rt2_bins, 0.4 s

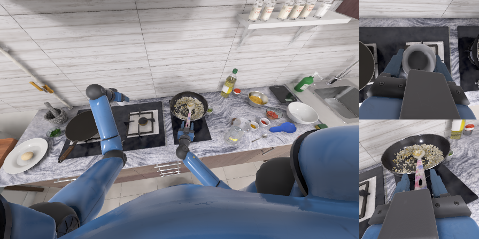R 507 -139 152, 90 -33 -28, -34 -94 0, 50. L 692 259 274, 57 -14 -81, -24 -97 0, 69. Base. Head -10 56. Camera 100 -12 837, 55 -10 -83, -17 -98 0

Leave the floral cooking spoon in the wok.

0 126 128 135 128 128 128 119 128 128 128 128 128 128 95 128 128 128 128 128
